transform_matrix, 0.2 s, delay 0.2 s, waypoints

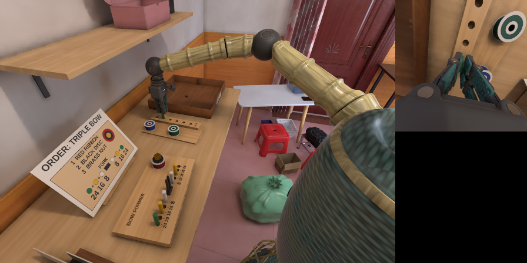R 916 -7 82, -1 0 -100, -49 87 0, 8. Base. Camera 125 431 646, 59 -51 -63, -66 -75 -2
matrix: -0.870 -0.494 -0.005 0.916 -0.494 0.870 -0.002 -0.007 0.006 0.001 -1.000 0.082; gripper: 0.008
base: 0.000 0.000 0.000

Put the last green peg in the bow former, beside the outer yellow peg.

matrix: -0.867 -0.499 -0.005 0.905 -0.499 0.867 -0.004 -0.003 0.006 -0.001 -1.000 0.113; gripper: 0.000
base: 0.000 0.000 -0.001
